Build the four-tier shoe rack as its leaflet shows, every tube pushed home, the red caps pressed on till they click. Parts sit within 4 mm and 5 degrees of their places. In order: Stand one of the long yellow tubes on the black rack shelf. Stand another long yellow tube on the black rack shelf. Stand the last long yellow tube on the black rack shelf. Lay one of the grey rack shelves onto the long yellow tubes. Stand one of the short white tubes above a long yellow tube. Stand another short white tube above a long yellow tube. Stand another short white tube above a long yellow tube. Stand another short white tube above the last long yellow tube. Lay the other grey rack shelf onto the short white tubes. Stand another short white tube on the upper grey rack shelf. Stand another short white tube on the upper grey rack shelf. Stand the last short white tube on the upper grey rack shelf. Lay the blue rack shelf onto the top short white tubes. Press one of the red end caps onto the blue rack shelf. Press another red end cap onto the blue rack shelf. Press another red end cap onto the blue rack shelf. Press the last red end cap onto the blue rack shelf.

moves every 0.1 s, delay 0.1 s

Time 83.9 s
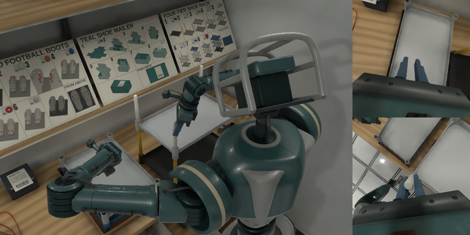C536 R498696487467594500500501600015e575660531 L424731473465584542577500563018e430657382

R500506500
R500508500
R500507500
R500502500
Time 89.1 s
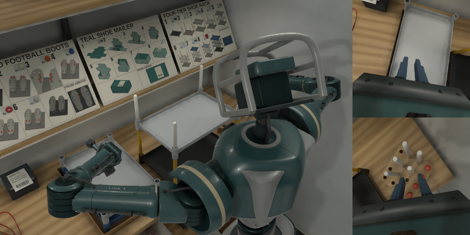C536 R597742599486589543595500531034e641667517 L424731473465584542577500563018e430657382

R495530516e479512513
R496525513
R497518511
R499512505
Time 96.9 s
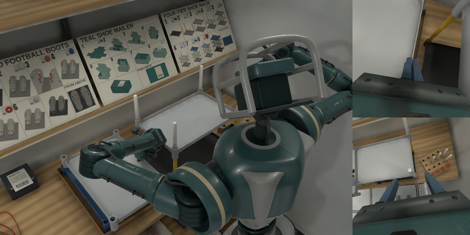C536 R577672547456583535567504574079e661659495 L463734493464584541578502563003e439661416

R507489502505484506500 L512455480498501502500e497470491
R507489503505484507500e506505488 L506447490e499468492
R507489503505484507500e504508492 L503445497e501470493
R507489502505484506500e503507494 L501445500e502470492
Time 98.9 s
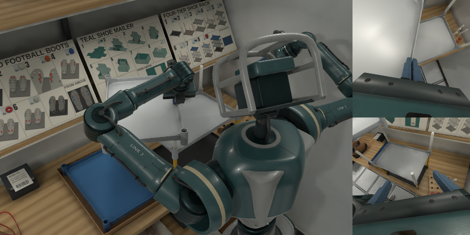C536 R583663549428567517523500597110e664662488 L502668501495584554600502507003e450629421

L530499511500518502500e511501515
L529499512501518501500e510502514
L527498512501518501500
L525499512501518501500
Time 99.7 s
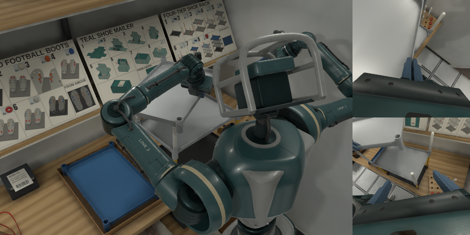C536 R583663549428567517523500597110e664662488 L525668512525584548588502452003e458637435

L519499515502518501500
L517500515502517501500
L515500514502517501500
L512504511502513501500
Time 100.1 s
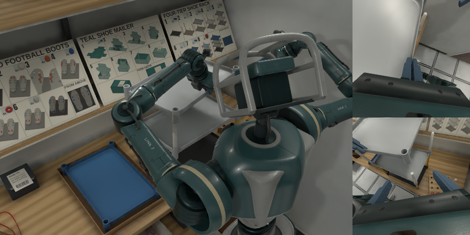C536 R583663549428567517523500597110e664662488 L532668519537584540571502430003e465642442

L508509509502508501500e508505507
L504510505501503501500
L501505502501501501500
hold
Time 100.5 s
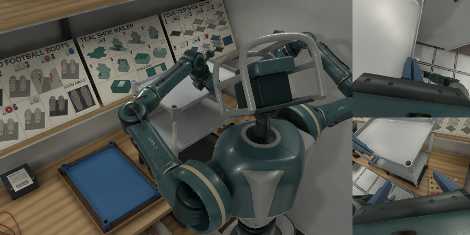C536 R583663549428567517523500597110e664662488 L535672521540584537566502424003e467644444

L499499500502500502500
hold
hold
L500498500502500501500
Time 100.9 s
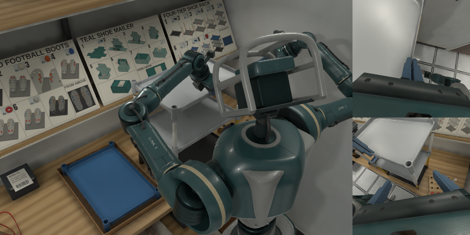C536 R583663549428567517523500597110e664662488 L535672521539584537565503424003e467644444

L500499500
L499505499
L499511498
L499513499
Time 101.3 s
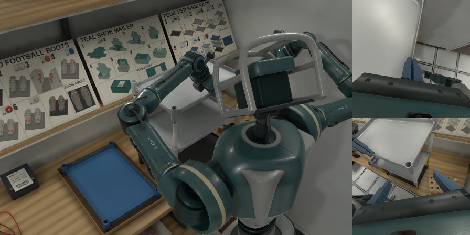C536 R583663549428567517523500597110e664662488 L535675521539584538565504424003e466645444

L500513500
L500513500
L500513499
L499513499
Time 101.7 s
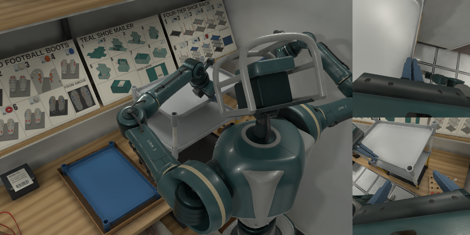C536 R583663549428567517523500597110e664662488 L535681521539584538565503424003e465649444

L499511500
L500507500
hold
hold
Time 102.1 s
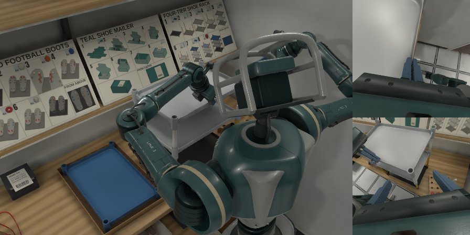C536 R583663549428567517523500597110e664662488 L535683520539584538565504424003e465650444

hold
L499501501
L500500501500500500515
L500500501
hold
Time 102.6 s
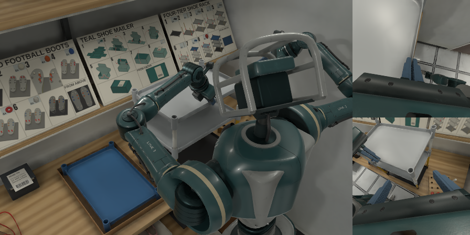C536 R583663549428567517523500597110e664662488 L535683521540584537565503424013e465650444

hold
R502500500500500500460 L499498499
R516500503500500500460 L494487494e494490494
R529503507500501500460 L487475488500499500500
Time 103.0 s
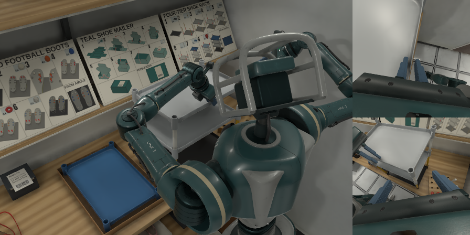C536 R585663550428567517523500597097e664662487 L534681520539584538566504425018e464649443

R527515514499506498460 L478471484500496500500
R515530520498512497460 L471475482500493500500
R503541525497516496460 L464484484500488500500
R496545525497517495464 L461494486499484500500
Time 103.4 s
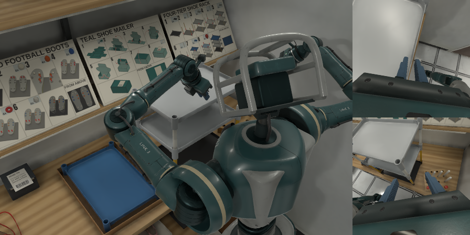C536 R593674558433570526538502593061e666662483 L522671513535584543574504432018e455643434

R493547525496518495500e497496507 L460498487499482499500e477492472
R492548526496519495500e496496512 L459499486500481499500
R492547526497519495500e493495517 L459499486500482500500
R492548525497519495500 L459499486499482500500
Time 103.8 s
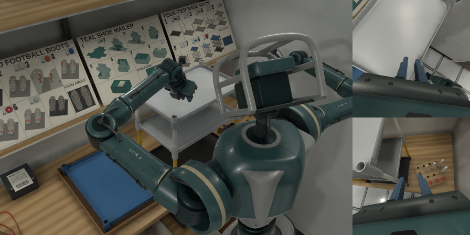C536 R590695569447576538561503579034e664660488 L504670507523583551589503455018e446641422

R492547525497518496500 L459499486499482500500
R493548525497518496500 L459499486500482500500
R493547524497519495500 L459499486500482499500
R492547524497519495500 L458500485499482499500
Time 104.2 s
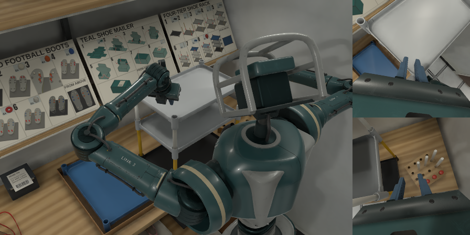C536 R587715579464582545580502560034e657659500 L486669500509583555598502481018e439640410

R492547525497517496500 L458500485499482500500e491496474
R492546525497515497500 L459499485499481500500
R492539521499509498500 L459498485500481500500
R492530516 L459499484500482500500
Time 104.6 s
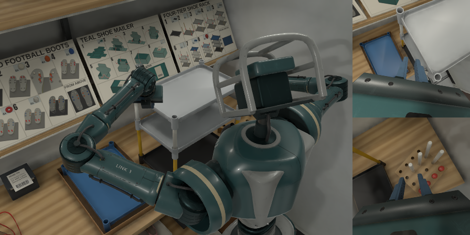C536 R583735589478585548591500542034e646663513 L468669494494583555600501509018e436639400

R494517510 L460501484500482500500
L461502485499482499500
L464504486499482499500e497500484
L466507486500481500500e498499486
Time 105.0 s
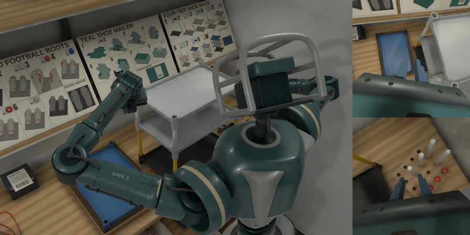C536 R582739591478585548591500542034e643664515 L452670487481584551594500535018e434640392

L468511487500481500500
L470514488500482500500
L471519488500485500500
L472526487499488500500
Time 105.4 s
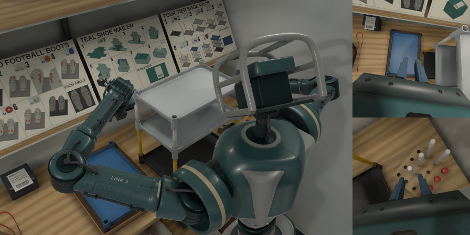C536 R582739592478585548591500542034e643664515 L438676482468584545581500558018e432643387

L474536488
L478544490500498500500e496518484
L484550492
L490552494
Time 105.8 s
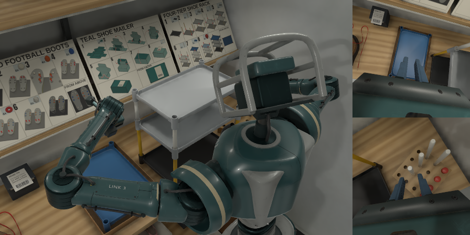C536 R582739591478585548591500542034e643665515 L429694477466584542578500563018e431650381

L494553496
L495553496
L496554496e499519499
L496554496e500518501
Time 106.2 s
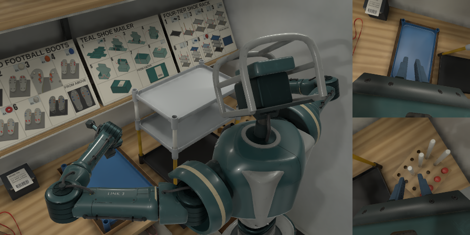C536 R582739591478585548591500542034e643664515 L426717475466584542578500563018e430660379

L497553497e501520504
L497552497e501521504
L497544497
L497535497
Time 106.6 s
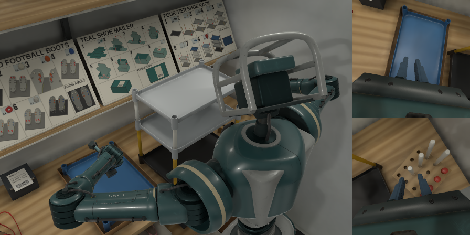C536 R582739591478585548591500542034e643665515 L425739474466584542578500562018e430669381

L499518499
L500506499
hold
hold
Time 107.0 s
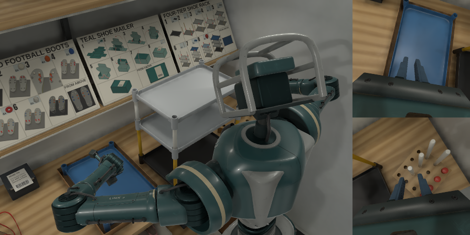C536 R582739591478585548591500542034e643665515 L425744473466584542578500562018e431671381

hold
hold
R497512507 L500500500
R494524514
R492531517499500500500
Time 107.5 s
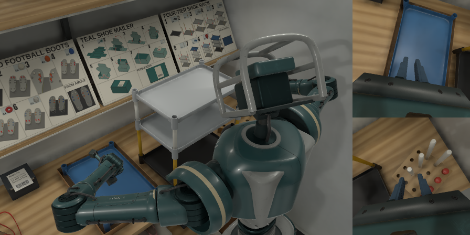C536 R581744594478585548591500542034e640667518 L425744473466584542578500562018e431671381

R493530517
R494525514e479509512
R495519510
R497510506
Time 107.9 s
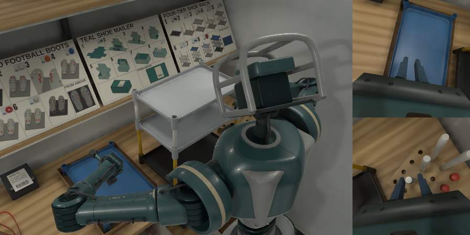C536 R578755601478585548591500542034e631671523 L425744473466584542578500562018e431671381

hold
hold
R500499500500500500466
hold
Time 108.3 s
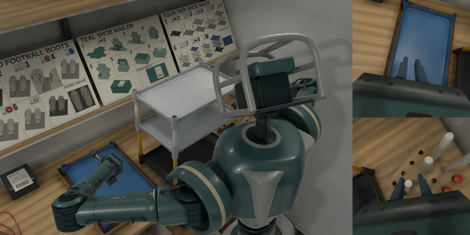C536 R578756601478585548591500542029e630671523 L425744473466584542578500562018e431671381

hold
hold
hold
hold
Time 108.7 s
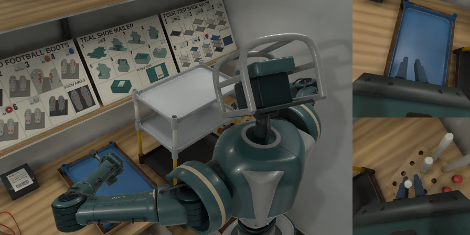C536 R578756601478585548591500542015e630671523 L425744473466584542578500562018e431671381

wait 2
R500484500
R500467500
R500454500
R500449500
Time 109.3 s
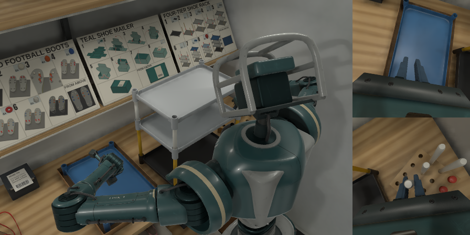C536 R578744601478585548591500542015e634668522 L425744473466584542578500562018e431671381

R500446500
R500446500
R499446500
R499446500
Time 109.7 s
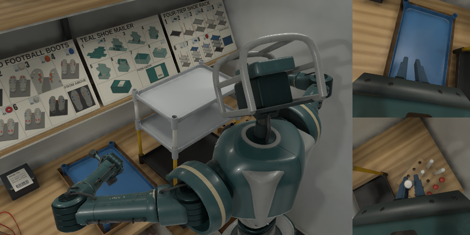C536 R578720601478585548591500542015e639663519 L425744473466584542578500562018e431671381

R500445501
R500445501
R500446500
R499447500e494489504 Le500501500
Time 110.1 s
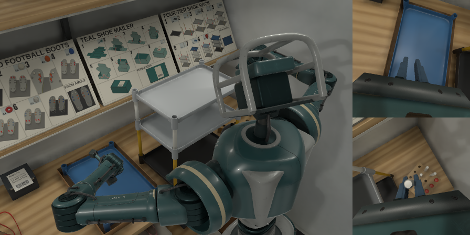C536 R578696601478585548591500542015e639660519 L425744473466584542578500562018e431671381

R499446500
R499445500500500501500
R499447500
R496447499
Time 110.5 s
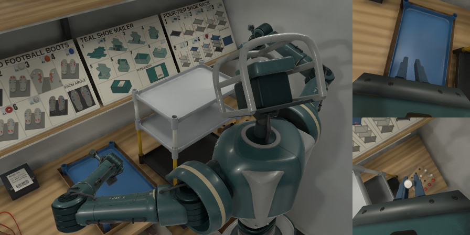C536 R578673601477585548591500542015e635655522 L425744473466584542578500562018e431671381

R490448495
R482451491e478479509
R471458486500497500500
R463467481500494500500
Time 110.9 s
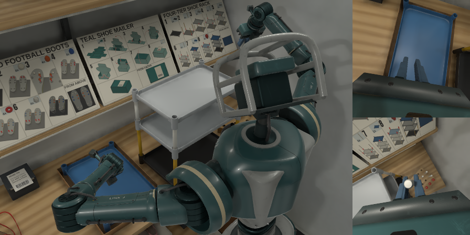C536 R570651597477585548590500544015e625647525 L425744473466584542578500562018e431671381

R456479478500492500500
R452488476500492500500
R451495475500492500500
R450498474500492500500e480492504
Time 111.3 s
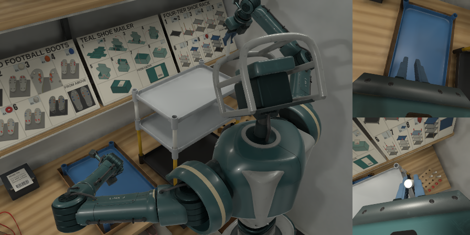C536 R550645587472585545584500554015e616643528 L425744473466584542578500562018e431671381

R450500474499493500500
R450500474499493500500
R451500474500493500500
R450500474500493501500
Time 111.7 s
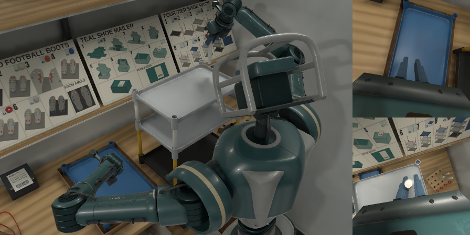C536 R529645576468585541578500562015e605640530 L425744473466584542578500562018e431671381

R451500475500493501500
R451500475500492500500e469492499
R451500474500492500500e468490497
R451499474500493501500
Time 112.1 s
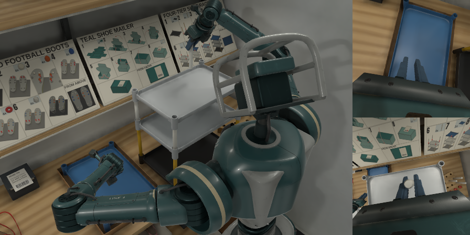C536 R507645564463585537571500571015e591637530 L425744473466584542578500562018e431671381

R451499474500493501500
R451500474500493500500
R451500474501493500500
R451500475501493500500
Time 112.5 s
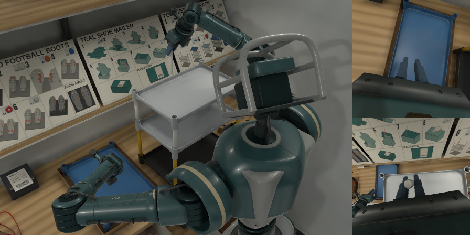C536 R486645553459585533563500578015e574635527 L425744473466584542578500562018e431671381

R451500474500493500500e460493483
R451500473500493501500e460492480
R452500474500493501500e461494477
R454501476500493501500
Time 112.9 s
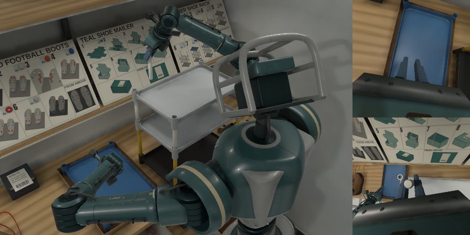C536 R465645542456585528555500584015e556632518 L425744473466584542578500562018e431671381

R464507481500495500500
R477513487500497500500
R489510495501498501500
hold
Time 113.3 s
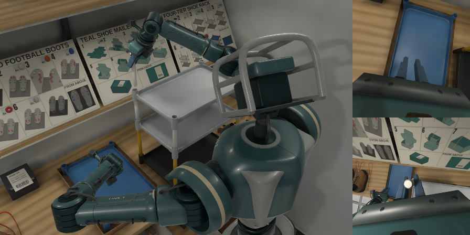C536 R454649536454585526550500587015e547633512 L425744473466584542578500562018e431671381

hold
hold
hold
hold
R500508500
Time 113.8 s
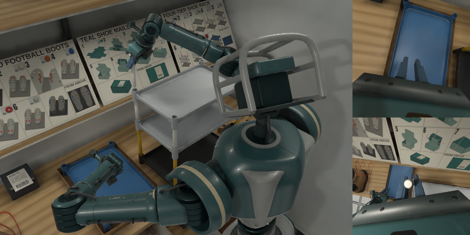C536 R454649536454585526549500587015e547634512 L425744473466584542578500562018e431671381

R499515500
R499518500
R500517500
R500510500
